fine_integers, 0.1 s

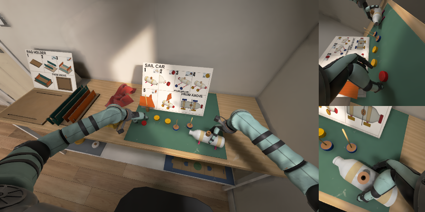R 469 -177 47, -47 43 -77, 81 -14 -57, 73, tips 13 -3 104, 20 82 105, 5 82 105. L 506 211 56, 31 2 -95, -47 87 -14, 32, tips 13 -9 104, 12 -70 105, 5 -37 62. Base. Head 11 42. Camera 127 17 642, 65 15 -74, 20 -98 -2
46921,-17690,4684,-19690,-14718,1670,7252,1305,-332,10413,1974,8173,10528,503,8187,10501,50578,21063,5568,-7135,27445,-896,3218,1269,-856,10430,1232,-7003,10507,549,-3666,6230,0,0,0,1984,7394

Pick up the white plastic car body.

46907,-17691,4683,-19690,-14716,1668,7249,1300,-320,10416,1973,8108,10516,508,8165,10501,51118,21030,5766,-10708,27636,-557,3236,1294,-842,10412,1236,-6998,10510,550,-3667,6241,-2,-3,1,1978,7395
